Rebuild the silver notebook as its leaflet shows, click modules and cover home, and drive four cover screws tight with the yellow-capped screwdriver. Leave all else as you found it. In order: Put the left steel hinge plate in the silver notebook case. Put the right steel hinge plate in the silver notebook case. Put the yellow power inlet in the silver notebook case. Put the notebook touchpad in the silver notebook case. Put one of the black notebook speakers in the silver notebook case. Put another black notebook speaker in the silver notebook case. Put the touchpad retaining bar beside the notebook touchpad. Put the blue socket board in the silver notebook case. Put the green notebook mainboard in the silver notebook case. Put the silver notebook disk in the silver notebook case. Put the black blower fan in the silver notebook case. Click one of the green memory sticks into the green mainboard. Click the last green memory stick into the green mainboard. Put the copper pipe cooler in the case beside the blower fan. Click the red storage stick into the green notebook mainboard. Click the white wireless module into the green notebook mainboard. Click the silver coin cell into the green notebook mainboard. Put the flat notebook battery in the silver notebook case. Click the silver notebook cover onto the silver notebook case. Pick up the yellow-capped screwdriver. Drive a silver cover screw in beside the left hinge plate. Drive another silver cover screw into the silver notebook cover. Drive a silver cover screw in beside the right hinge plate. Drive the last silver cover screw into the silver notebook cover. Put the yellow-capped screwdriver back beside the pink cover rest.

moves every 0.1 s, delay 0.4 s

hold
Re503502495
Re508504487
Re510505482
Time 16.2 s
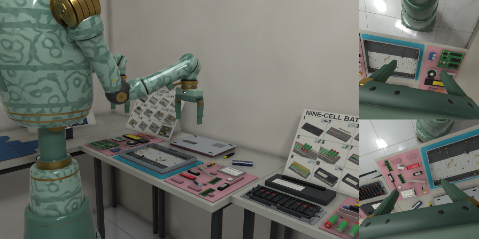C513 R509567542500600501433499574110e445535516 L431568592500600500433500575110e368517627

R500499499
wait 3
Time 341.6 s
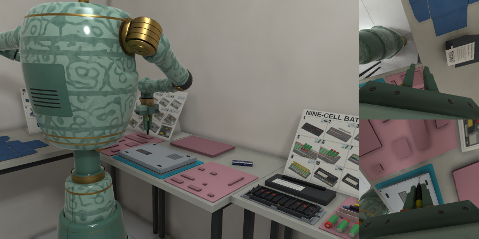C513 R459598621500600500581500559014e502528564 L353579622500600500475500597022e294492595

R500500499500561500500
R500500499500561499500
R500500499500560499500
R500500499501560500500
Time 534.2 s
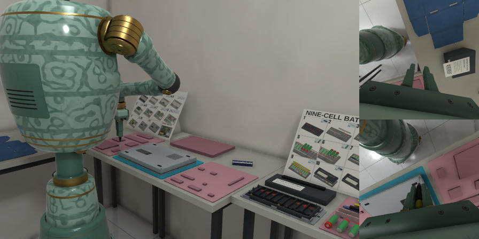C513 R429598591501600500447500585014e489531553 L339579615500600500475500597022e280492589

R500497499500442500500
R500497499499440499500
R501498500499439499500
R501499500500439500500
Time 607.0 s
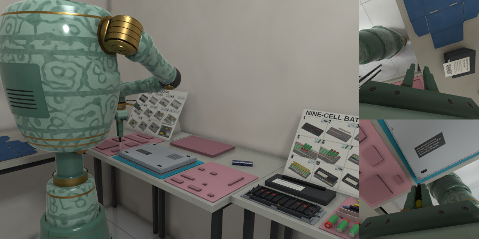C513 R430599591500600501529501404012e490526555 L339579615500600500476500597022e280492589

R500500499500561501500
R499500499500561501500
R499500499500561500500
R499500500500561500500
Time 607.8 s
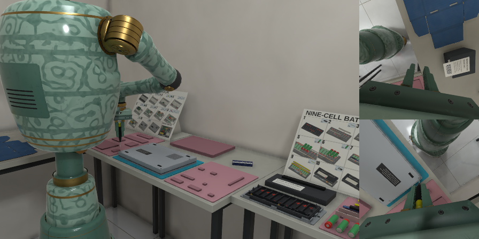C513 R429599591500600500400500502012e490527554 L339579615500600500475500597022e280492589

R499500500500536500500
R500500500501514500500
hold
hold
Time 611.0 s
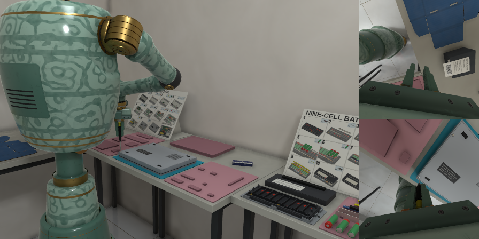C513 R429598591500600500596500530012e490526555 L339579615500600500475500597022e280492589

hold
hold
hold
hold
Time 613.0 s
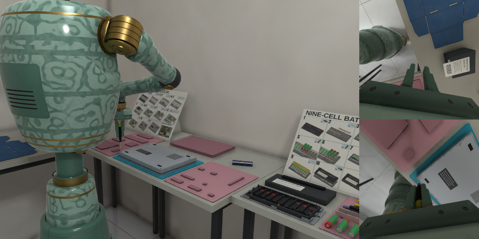C513 R429599592500600499600500506012e490526556 L339579615500600500475500597022e280492589

R500500499500561501500
R500500499500561501500
R500500499500561500500
R500500499499561500500
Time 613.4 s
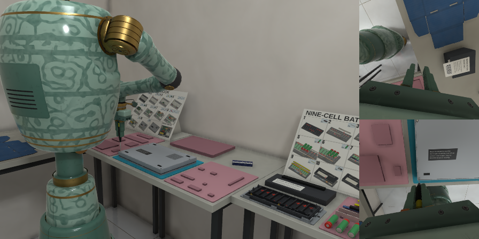C513 R430599591500600501568501427012e490526555 L340579615500600500476500597022e280492589

R500500499499561501500
R500500499500561501500
R500500499500561500500
R499500499500561500500
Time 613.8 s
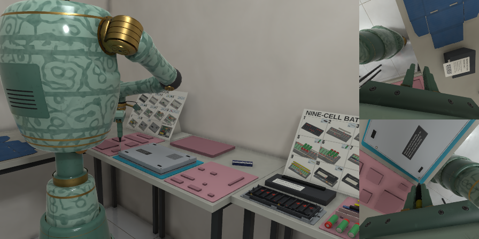C513 R430599591500600500475500403012e490527555 L339579615500600500475500597022e280492589

R499500500500561500500e498505498
R499500500500561500500
R499500500501561500500
R499500500501560500500
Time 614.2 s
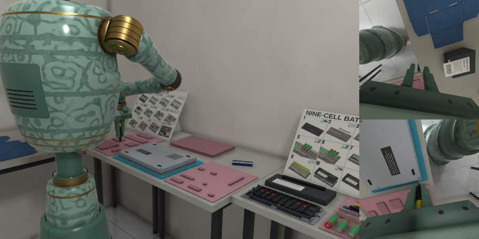C513 R430599591500600500414500449012e490527554 L339579615500600500475500597022e280492589

R500500500501561501500
R500500500501557501500
R500500499501537500500
hold
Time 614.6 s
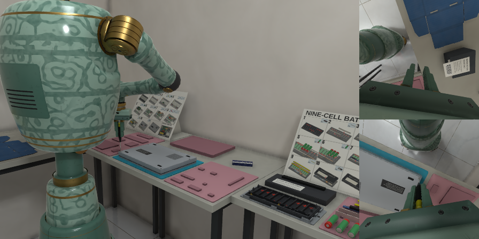C513 R429599591501600500406501534012e489529554 L339579615500600500476500597022e280492589

R500500500500502500500
hold
hold
hold
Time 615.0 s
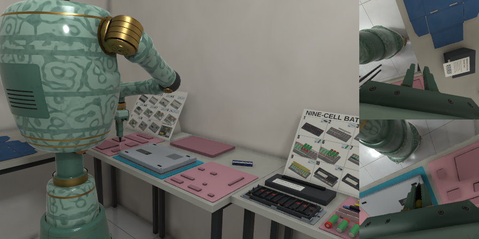C513 R429599591501600500447500585012e489529554 L339579615500600500475500597022e280492589

hold
R500499499500475500500
R500498499500450500500
R501498500500440500500
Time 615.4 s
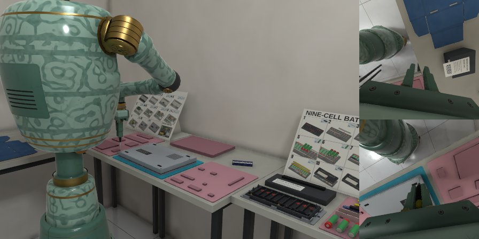C513 R429599591501600500447500585012e489529554 L339579615500600500475500597022e280492589

R501498500500440500500
R501498499499440500500
R501499499499440499500
R501500500500439499500
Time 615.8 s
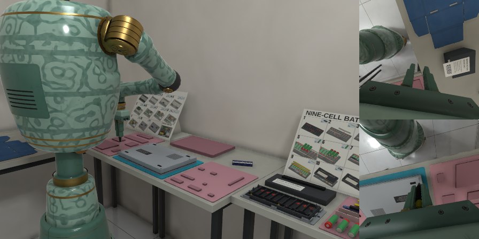C513 R429598591500600500410500543012e490528554 L339579615500600500476500597022e280492589

R500500501500439500500
R500499500499439500500
R500499500500439499500
R500500500500440499500
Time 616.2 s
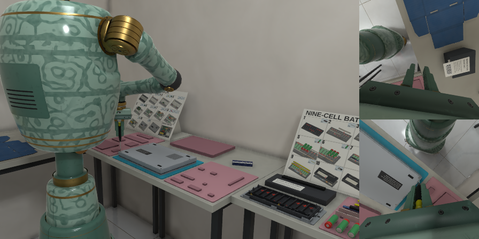C513 R429598591500600500410500457012e490527554 L339579615500600500475500597022e280492589

R500500500500439499500
R500499500500440500500
R500499500500439500500e500502498
R500500500500439500500
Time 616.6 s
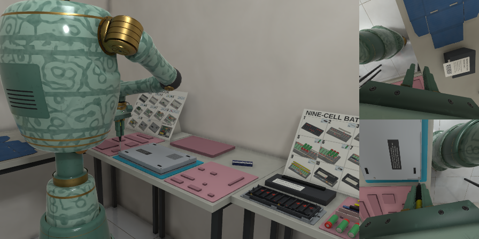C513 R430598591500600500476500403012e490526555 L339579615500600500475500597022e280492589

R500500500500444500500
R500500500500464500500
hold
hold
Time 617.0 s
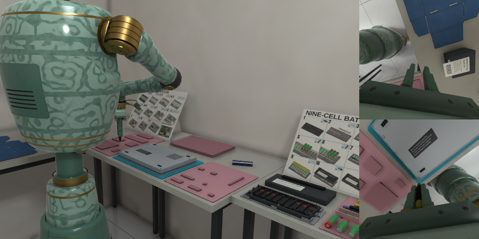C513 R430598591500600500552500414012e490527555 L340579615500600500475500597022e280492589

R500499499500500500500
hold
hold
hold
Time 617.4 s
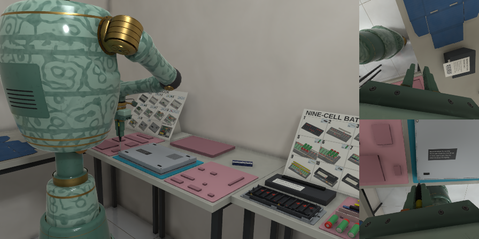C513 R430598591500600500583500444012e490527555 L339579615500600500476500597022e280492589

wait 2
R500500500500475500500
R500501500500450500500
R500501500500440500500
R500500500500440500500
R499500500500440500500
R499501500500440500500
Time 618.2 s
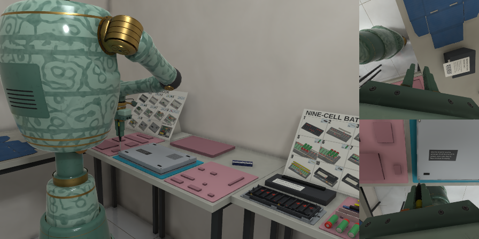C513 R430598591500600500597500476012e490526555 L339579615500600500475500597022e280492589

R500501500500439500500
R500500500500447500500
R500500500500488500500
R500500500500533499500
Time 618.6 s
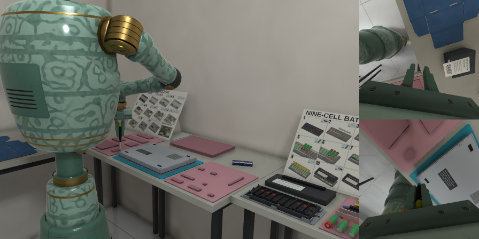C513 R429598591499600500587501550012e490526555 L339579615500600500475500597022e280492589

R500500500500556499500
R500500500501560500500
R501500499501561500500
R501500499501561500500
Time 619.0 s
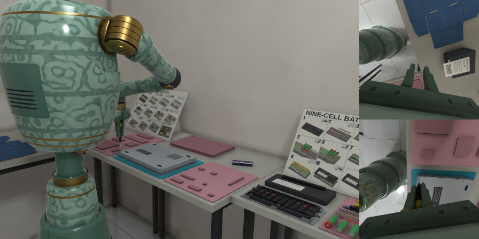C513 R429599592499600499559501581012e490526556 L339579615500600500475500597022e280492589

R501500499500561501500
R500500499500560501500e501505497
R500500499500561501500
R500500499500561500500
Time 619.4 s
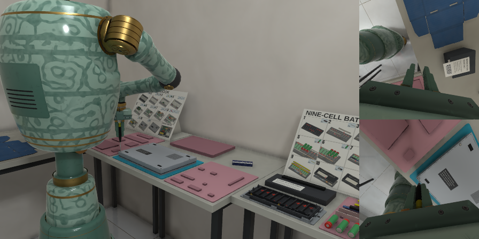C513 R430599592500600500600500494012e490526555 L340579615500600500476500597022e280492589

R501500499500560501500
R500500499500561501500
R500500499500561500500
R500500500499561500500
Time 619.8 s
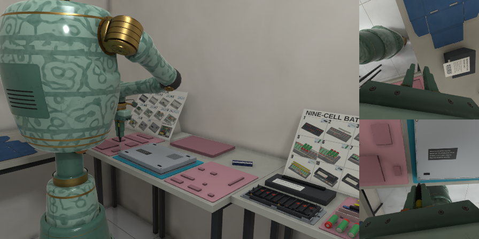C513 R430599591500600500559500419012e490527554 L339579615500600500476500597022e280492589

R500500500500561500500
R500500499500561500500
R499500499500561500500
R499500499500561500500
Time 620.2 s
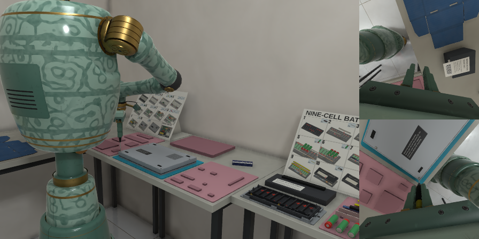C513 R430599591500600500485500401012e490528554 L339579615500600500475500597022e280492589

R499500499500560500500
R499500499501561500500
R499500500501561501500
R500500500501561501500
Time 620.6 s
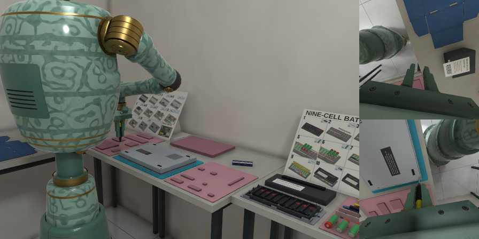C513 R429599591500600500414500449012e490528554 L340579615500600500475500597022e280492589

R500500500501561501500
R500500500501557501500
R500500500500536500500
R500500500500514500500
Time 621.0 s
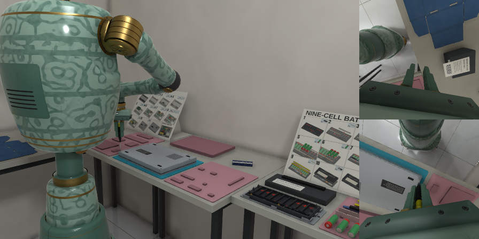C513 R429599591500600500406500535012e490529554 L339579615500600500476500597022e280492589

hold
hold
hold
hold
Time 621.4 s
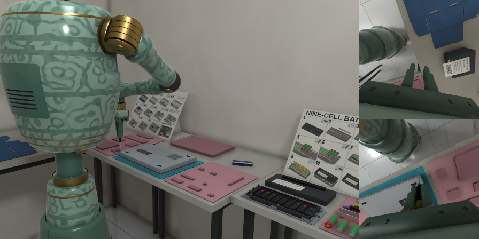C513 R429599591500600500447500585012e489529554 L339579615500600500475500597022e280492589

hold
R500499499500475500500
R501498499500451500500
R501497499500440500500
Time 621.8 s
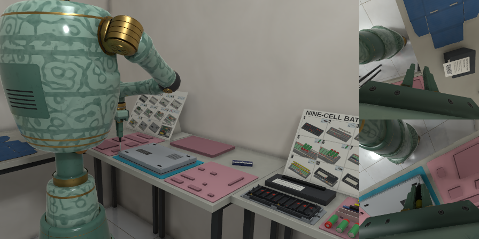C513 R429599591500600500447500585012e489529554 L339579615500600500475500597022e280492589

R501498500499440500500e500500499
R500499500499440499500
R500499500499439499500
R500499500500439499500
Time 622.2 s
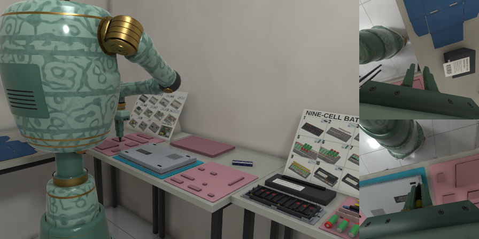C513 R429598591500600501415500553012e490528554 L339579615500600500476500597022e280492589

R500500500500439500500
R500500500500439500500
R501500500500440499500
R501499500500440499500
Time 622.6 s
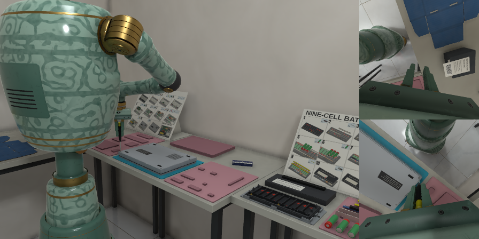C513 R429598591500600500409500458012e490528554 L339579615500600500475500597022e280492589

R500499500500439499500
R500499500500439499500
R500500500500439500500
R500500500500440500500e501502498
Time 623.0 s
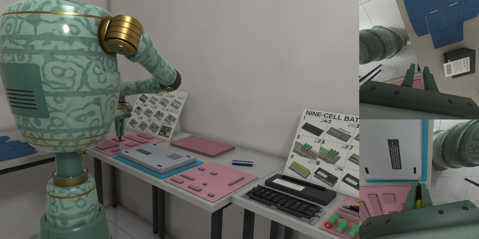C513 R430598591500600500465500406012e490527554 L340579615500600500476500597022e280492589

R500500500500439500500
R500499500500439500500
R500499500500440500500
R500500500500439500500
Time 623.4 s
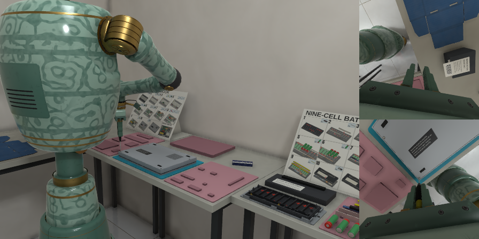C513 R430598591500600501560501420012e490527554 L339579615500600500475500597022e280492589

R500500500500439499500
R500499500499439499500
R499499499499443499500
R499500499500464500500
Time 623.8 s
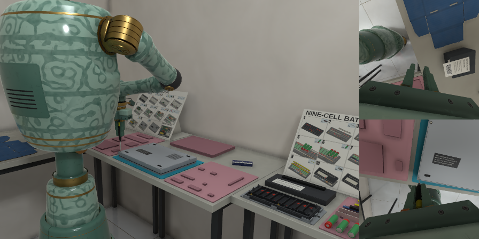C513 R430598591499600500599501485012e491526555 L339579615500600500475500597022e280492589

R500500500500486500500
hold
hold
hold
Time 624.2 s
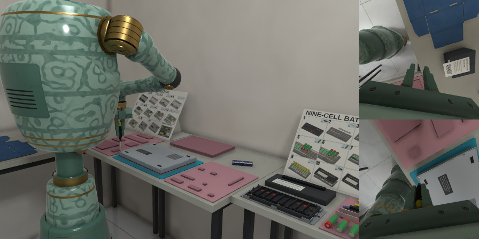C513 R429598591500600499578500563012e490526555 L339579615500600500475500597022e280492589

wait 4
R500501499500487500500e500504498
R500502499500475500500
R499502499500470500500
R499501500500475500500
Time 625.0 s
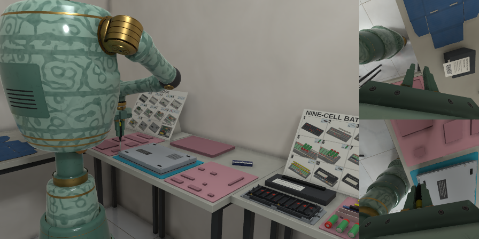C513 R429598592500600499574501567012e490526555 L339579615500600500476500597022e280492589

R500501500500506500500
R500500500501541500500
R501500499501558500500
R501500499501560501500
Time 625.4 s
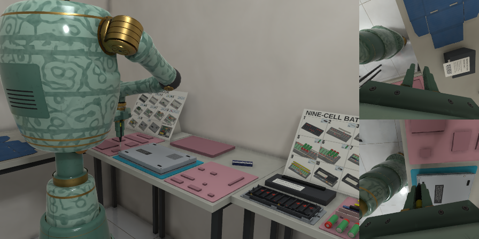C513 R429599591500600499548500588012e490527555 L340579615500600500476500597022e280492589

R501500500500561501500
R500500500500561501500
R500500500500561500500
R501500500500561500500
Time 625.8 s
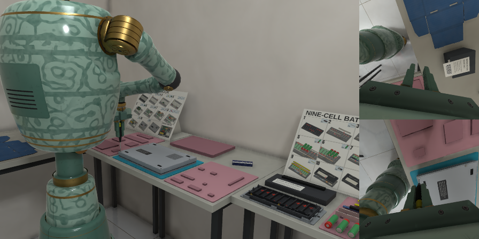C513 R429599591500600500587500549012e490527555 L339579615500600500475500597022e280492589

R501500500500561501500
R501500499500561501500
R500500499500561500500
R500500499500561500500
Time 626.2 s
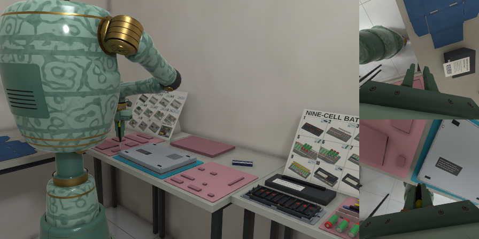C513 R430599591500600500593500463012e490527554 L339579615500600500475500597022e280492589

R499500499500560500500
R499500499500561500500
R500500499500561500500
R500500499500561500500
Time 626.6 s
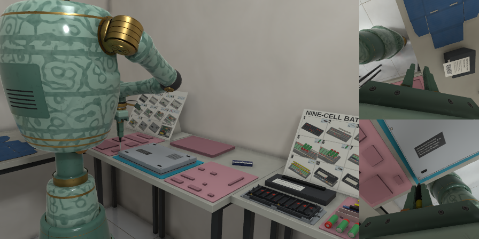C513 R430599591499600500529500404012e490528554 L340579615500600500476500597022e280492589

R500500499500561500500e499505497
R499500499501561500500
R499500499501561501500
R499500500501560501500
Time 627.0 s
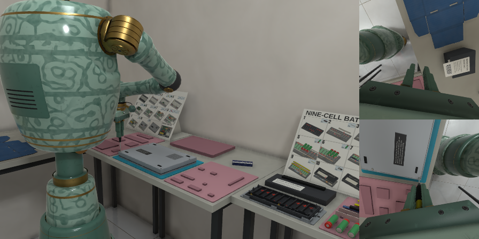C513 R430599591500600500444500417012e490528554 L339579615500600500475500597022e280492589

R500500500501561501500
R500500500500561501500
R500500500500561501500
R500500500500557501500
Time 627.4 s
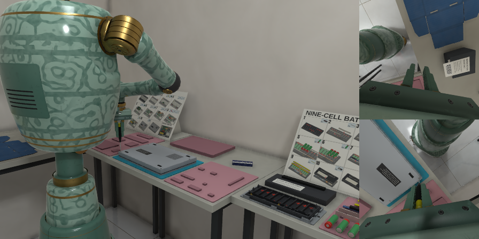C513 R429599591500600500400500491012e489530553 L339579615500600500476500597022e280492589

R500500500500536501500
R500500500500514500500
hold
hold
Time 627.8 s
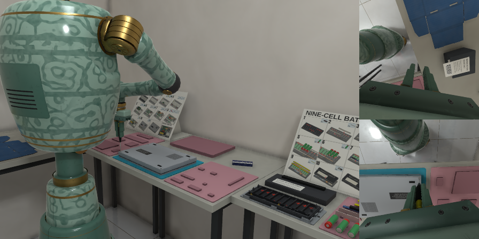C513 R429599591500600500430500572012e489531552 L339579615500600500475500597022e280492589

R500499500500475500500
R501498500500450500500
R501497499500439500500
R500498499499443500500
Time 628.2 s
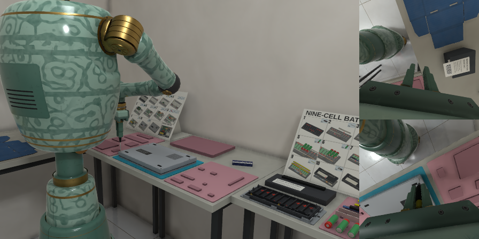C513 R429599591500600500448500585012e489531552 L339579615500600500475500597022e280492589

R500499500499465499500
R500499500500486499500
hold
hold
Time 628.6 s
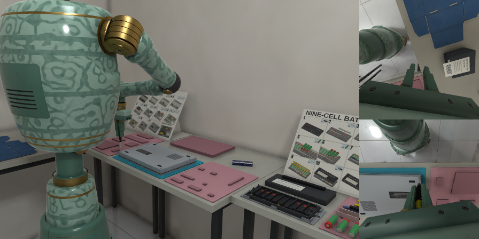C513 R429598591500600500406500533012e490530553 L339579615500600500476500597022e280492589

hold
hold
hold
hold
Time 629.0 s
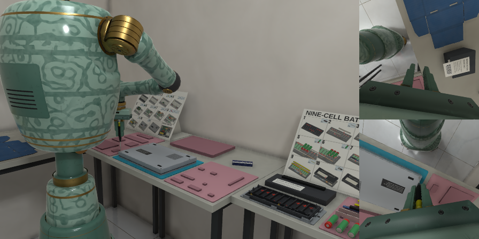C513 R429598591501600500401501512012e490529553 L339579615500600500475500597022e280492589

hold
R500500500500475500500
R500500500500450500500
R500500500500440500500
R500500500500440499500
R501500500500440499500
R500500500500440500500e500501499
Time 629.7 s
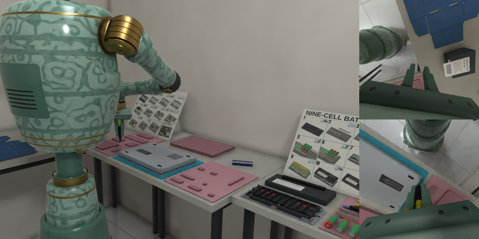C513 R429598591500600500406500467012e490529553 L339579615500600500475500597022e280492589

R500500500500439500500
R501500500500439499500
R501500500500439499500
R500500500499440500500
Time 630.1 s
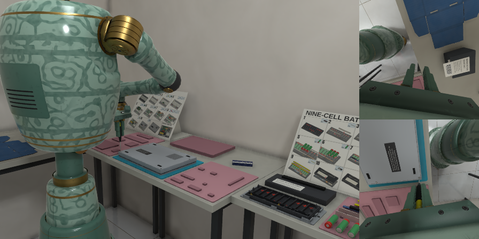C513 R429598591500600500456500410012e490529553 L339579615500600500475500597022e280492589

R500500500499440500500
R500499500500439500500
R500499500500439500500
R500500500500439500500e499502500
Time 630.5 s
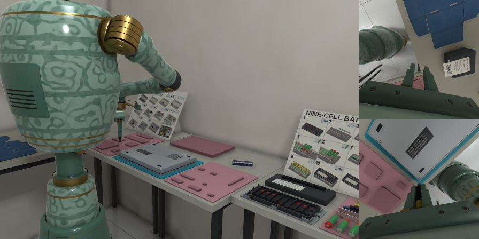C513 R430598591500600500551500414012e490528554 L339579615500600500475500597022e280492589

R499500500500440500500
R499500500500439499500
R499500500500439499500
R499500500500439499500
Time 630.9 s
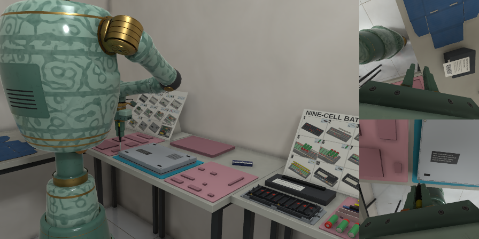C513 R430598592499600500597501475012e490528554 L339579615500600500476500597022e280492589

R500500499500439500500
R500501499500447500500
R500502499500489500500
R500501500500533501500
